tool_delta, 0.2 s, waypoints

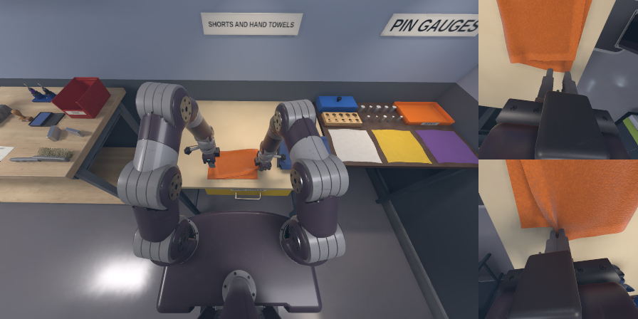R 122 776 429, -2 99 10, -19 -11 98, 4. L -134 688 409, 0 100 1, 1 1 -100, 21. Base. Head 0 58. Camera 1592, 0 85 53, 100 0 0

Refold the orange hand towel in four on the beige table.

R500506486505500501496 L500500500
